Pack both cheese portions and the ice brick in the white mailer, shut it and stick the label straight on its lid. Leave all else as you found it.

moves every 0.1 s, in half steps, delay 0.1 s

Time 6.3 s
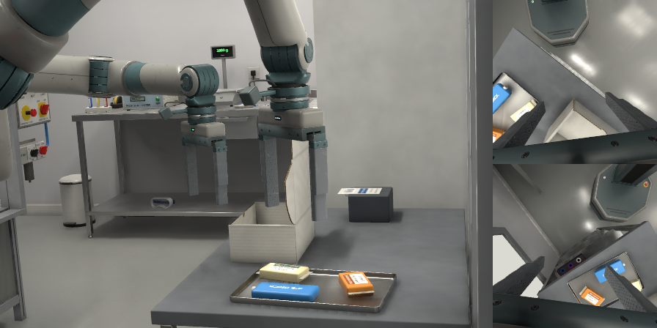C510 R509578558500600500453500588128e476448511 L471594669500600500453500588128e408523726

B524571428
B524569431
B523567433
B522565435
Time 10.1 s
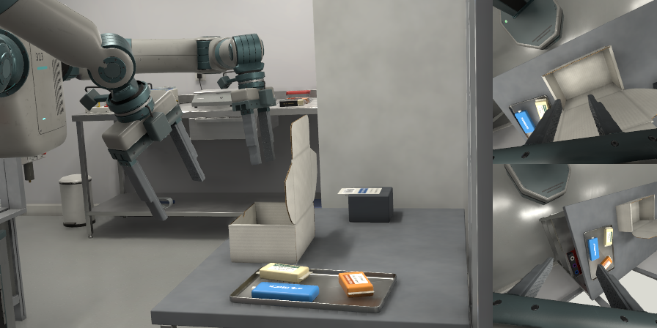C510 R464569559532586539562450560092e374465510 L502578691510599487554505584056e469515781

R484474507557568494493 L512456565489552485500
R488476508557568496500 L517462567490552487500
R492480506558568498493 L521468570490552487500
R496484506557566500500 L523474571490552487500
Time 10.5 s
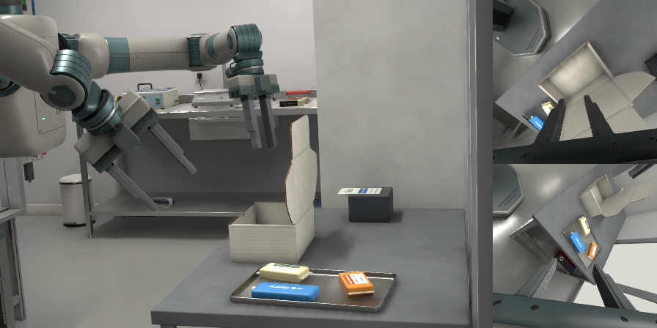C510 R462565560553569549575435511070e354474507 L505570702512597477578505563040e459513795

R501488506558566502500 L525478570489552485500
R507494510560564506500 L530484572489552485500
R513500514561564508500 L533488573489552485500
R523506516562562511500 L536492574489552485500
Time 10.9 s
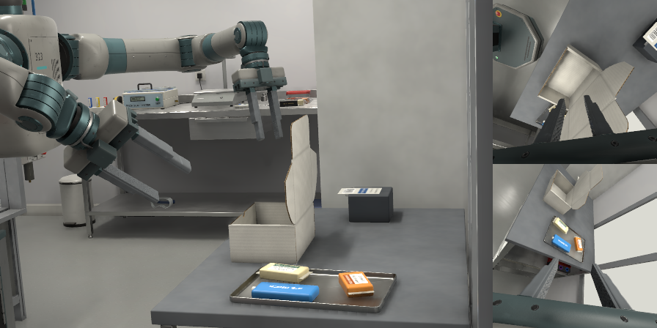C510 R462563561568557547573438470070e347480506 L508567711512594469591502542040e453514802

R530512517561562514500 L538494575489552485500
R539518522563560518500 L538496575489552485500e470506527
R545524526565558521500 L538498575489552485500
R553530531565554523500 L539500572489552485500
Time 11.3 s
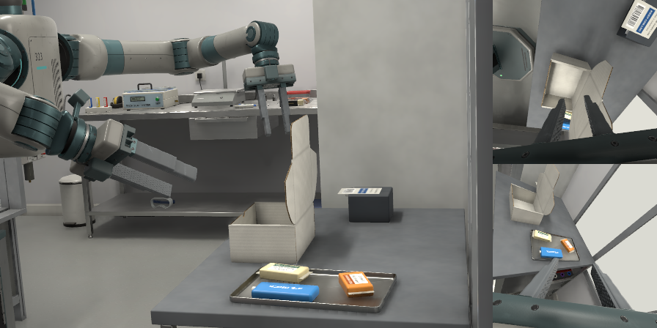C510 R467565564579547539557464426070e349493503 L515566724508591460599496512040e446516808

R560536534566552525500 L541502567489552485500
R567542540568550528500 L546508558491552484500
R572546542569548530500 L552518551491548484500
R577550544568548533500 L571534545493536490500
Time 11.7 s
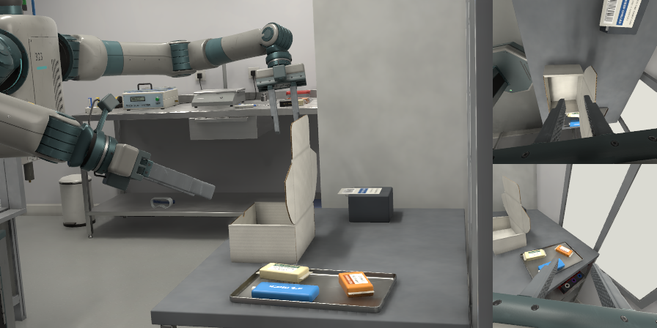C510 R477571569583545533536501407070e361506501 L521567734503588453598489485040e447518808

R580552545567546536500 L586548540
R581554549564546539500e612602510 L587552526498508496500
R582554550563546542500e618594519 L575548514
R582554550558544546500 L546532505
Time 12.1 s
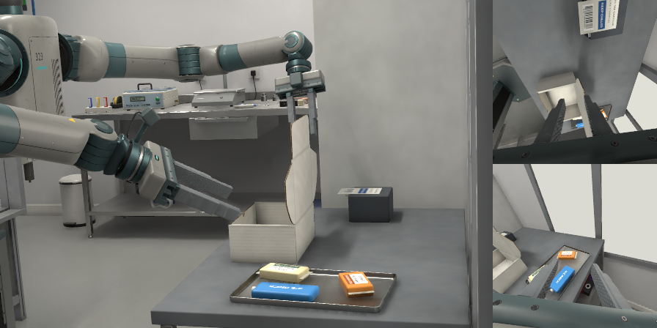C510 R490579576581550529508539408070e377522502 L534574740499587450595485473040e454522800

R580554551555544549500 L523518503
R579554552550544552500
R579554552545544556500
R578552550539542557500
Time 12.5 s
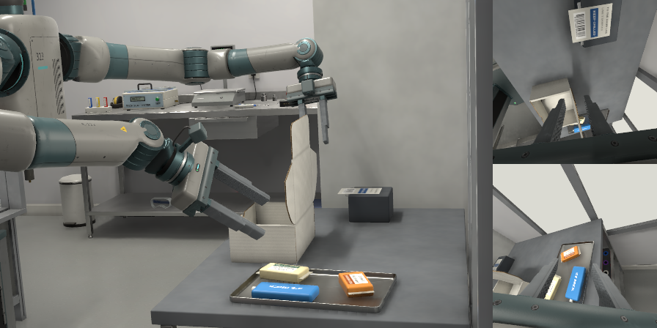C510 R501587583574561528479560423070e391531505 L538577740500587450595485473040e456523798

R578552550534542559500
R575552549527542560500
R573550550521542561500
R571548549515540561500
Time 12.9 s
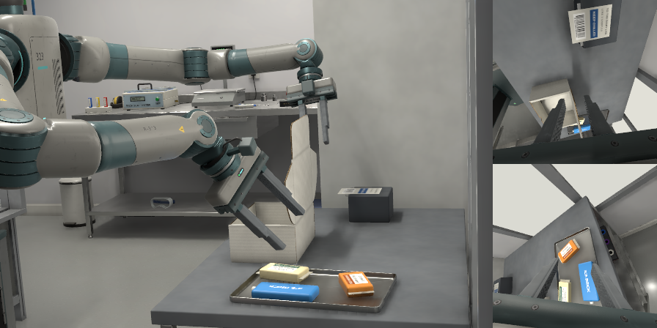C510 R513595590559577526445562444070e412538514 L539577740500587451595484473040e456523798

R569546550509540559500
R568544548504540557500
R567544546498540554500
R565542545492538550500
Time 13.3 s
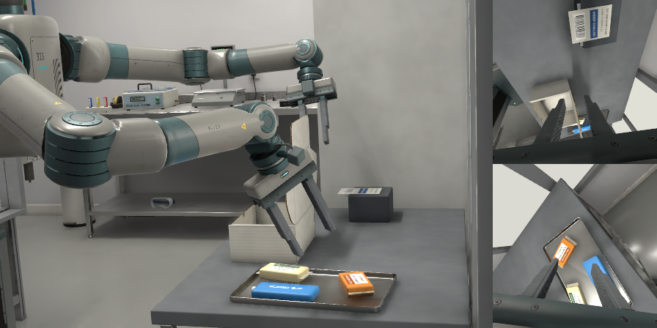C510 R526604598534592520415539465070e439542534 L539577740501587451595484473040e456523798

R562540544488536545500 L497496499
R558536542483534541500
R556534541482532537500
R551530536480528529500
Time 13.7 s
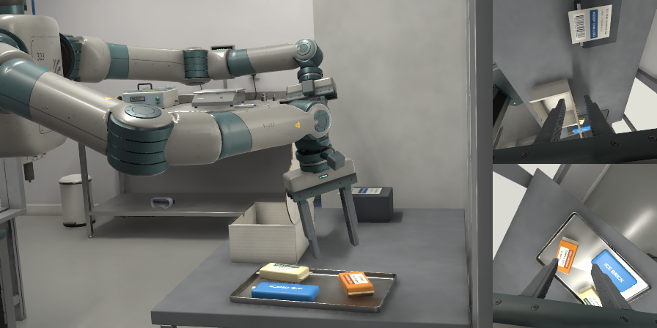C510 R535610605515598512404517479070e452542551 L539577740501587451595484473040e456522798

R545526532482522524500
R530516522486514513500
R516506510492508506500
hold
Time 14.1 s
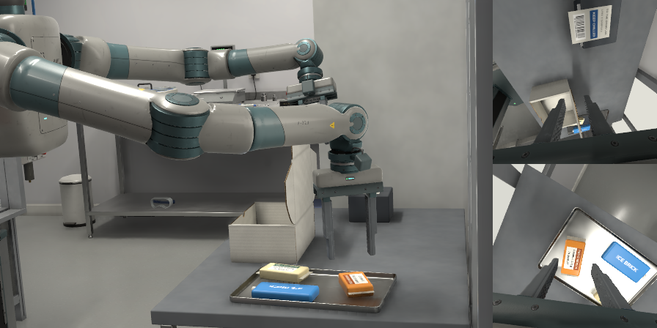C510 R543615610501600502400501491070e464539573 L539577741501587451595484473040e456522798

hold
R498500496
hold
hold
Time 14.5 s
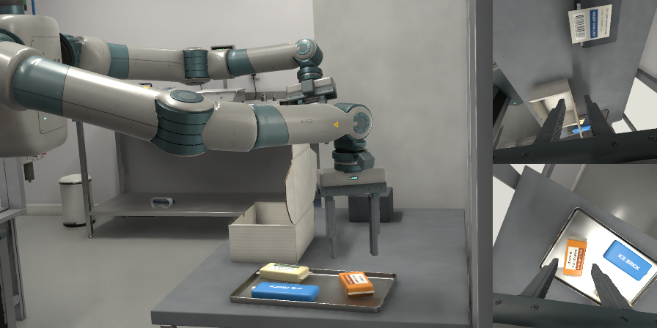C510 R543615611500600500400500493070e465539575 L539577740501587451595484473040e456522798

hold
hold
R494496496 L496496495
L496494495
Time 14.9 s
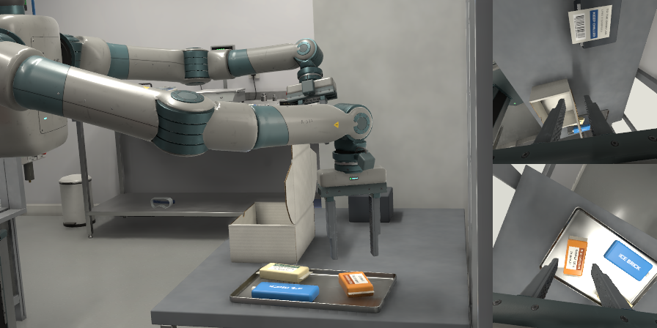C510 R544615611500600500400500493070e465539576 L539577741501587451595484473040e456522798

R494496496
hold
hold
R497526497
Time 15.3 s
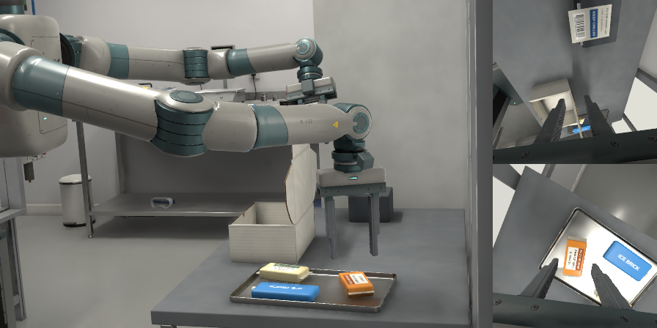C510 R543615610500600500400500493070e465539575 L539577740501587451595484473040e456522798

R498554495
R498578495
R498582495498500501500 L497498497
R498566495
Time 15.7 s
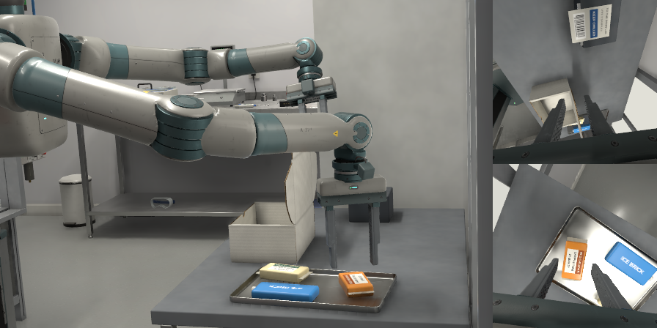C510 R543621610500600500400500493070e465542577 L539577740501587451595484473040e456522798

R497546497
R497524497
hold
hold
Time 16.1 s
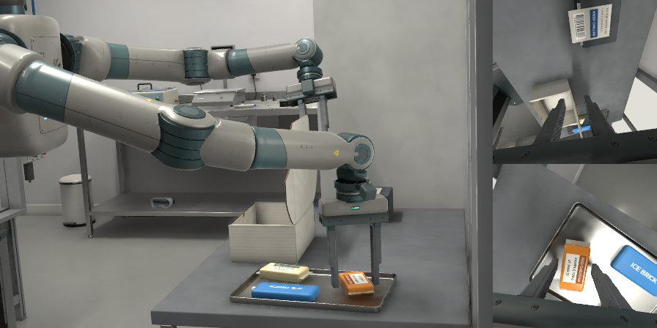C510 R543630610499600500400499493070e465546581 L539577740501587451595484473040e456522798

R497500499502500499476
R497498499
hold
hold
